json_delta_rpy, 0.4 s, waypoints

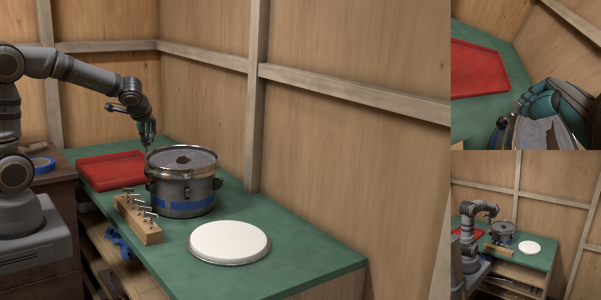R 455 76 190, -1 10 -100, 81 58 5, 1, tips 12 33 105, 20 47 106, 6 47 105. Base. Camera -51 -1180 618, 51 80 -32, 85 -53 2

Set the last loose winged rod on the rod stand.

{"arm": {"position": {"x": -27.5, "y": -6.5, "z": 50.0}, "rotation": {"roll": 0.1, "pitch": -0.1, "yaw": 8.7}, "grip": 0.00, "thumb": {"thumb_x": 1.6, "thumb_y": 11.6, "thumb_z": -4.4}, "index": {"index_x": -0.7, "index_y": -5.0, "index_z": -1.8}, "middle": {"middle_x": -0.7, "middle_y": -5.6, "middle_z": -2.8}}, "base": {"forward": -0.1, "left": -0.1, "turn_left": 0.0}}
